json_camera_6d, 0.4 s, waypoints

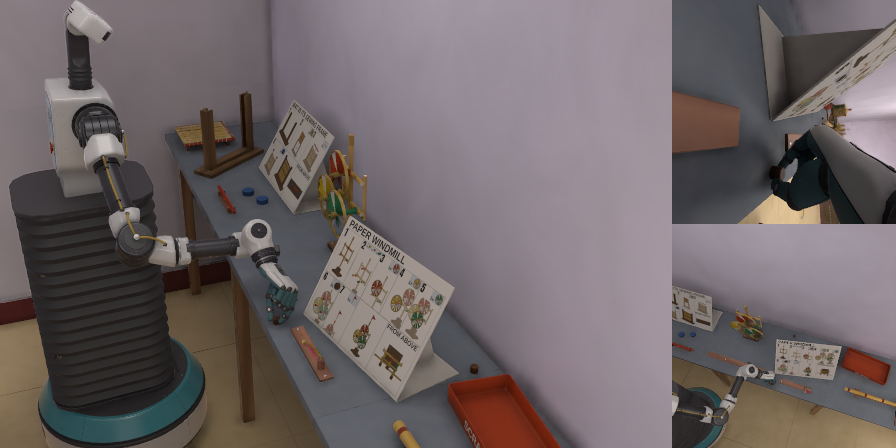R -153 241 1932, -23 97 -7, 92 19 -35, 5, tips 15 33 124, 15 61 125, 6 45 63, -10 42 56, -22 41 51. Base. Camera 1917, 1 -88 -47
{"arm": {"position": [-0.153, 0.241, 1.932], "rotation": [0.324, 0.147, 0.935, 0.918, 0.190, -0.348], "gripper": 0.005, "thumb": [0.015, 0.033, 0.124], "index": [0.015, 0.061, 0.125], "middle": [0.006, 0.045, 0.063], "ring": [-0.010, 0.042, 0.056], "little": [-0.022, 0.041, 0.051]}, "base": [0.000, 0.000, 0.000]}

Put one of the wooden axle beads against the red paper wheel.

{"arm": {"position": [-0.152, 0.223, 1.926], "rotation": [0.332, 0.136, 0.934, 0.916, 0.189, -0.353], "gripper": 0.000, "thumb": [0.016, 0.045, 0.120], "index": [0.017, 0.050, 0.121], "middle": [0.006, 0.045, 0.063], "ring": [-0.010, 0.044, 0.056], "little": [-0.021, 0.041, 0.051]}, "base": [0.000, 0.000, 0.000]}
